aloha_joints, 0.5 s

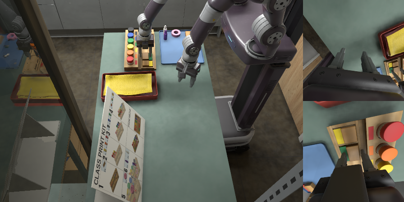R joints -10 65 18 62 1 34 -77, 543 -105 44, 0 1 -100, 100 -7 0, 45. L joints 6 12 44 101 0 22 -135, 379 222 170, -1 0 -100, 78 -63 -1, 50. Torso joints 797. Base. Camera 620 1000 1120, -6 -58 -81, -99 10 0
[0.102, 0.218, 0.776, 1.763, -0.006, 0.392, -2.351, 0.54, -0.167, 1.137, 0.312, 1.090, 0.015, 0.600, -1.348, 0.48, 0.797, 0.000, 0.000, 0.000]

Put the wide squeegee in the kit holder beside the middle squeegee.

[0.102, 0.217, 0.776, 1.764, -0.006, 0.392, -2.351, 0.54, -0.131, 0.893, 0.411, 1.333, 0.018, 0.502, -1.388, 0.51, 0.797, 0.000, 0.000, 0.000]
